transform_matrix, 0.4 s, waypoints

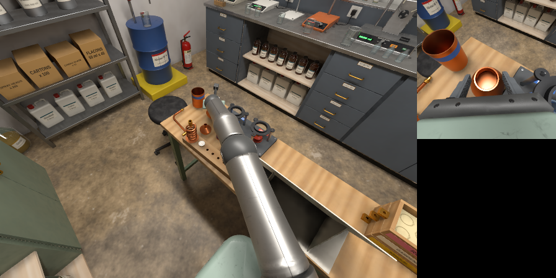R 535 717 86, 54 46 -71, 65 -76 0, 70. Base. Head 46 53. Camera -16 203 765, 42 43 -80, 71 -70 0
matrix: 0.536 0.650 0.539 0.535 0.462 -0.760 0.458 0.717 0.707 0.004 -0.707 0.086; gripper: 0.070
base: 0.000 0.000 0.000
head: 0.796 0.921

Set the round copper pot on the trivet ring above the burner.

matrix: 0.536 0.650 0.539 0.535 0.461 -0.760 0.458 0.717 0.707 0.003 -0.707 0.082
